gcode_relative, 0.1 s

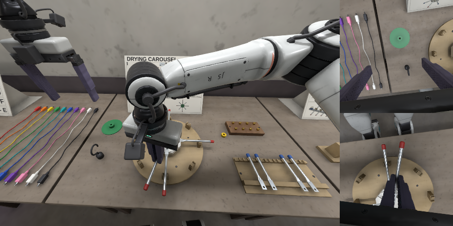R 321 20 875, 0 0 -100, 37 93 0, 7. L 492 289 1008, 0 0 -100, -11 -99 0, 128. Base. Camera 153 -6 1228, 73 -6 -68, -8 -100 0

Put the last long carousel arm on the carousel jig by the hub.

T1 G91 G1 X4.2 Y8.4 Z-0.6 A-0.1 B-0.2 C-4.0 S0.4
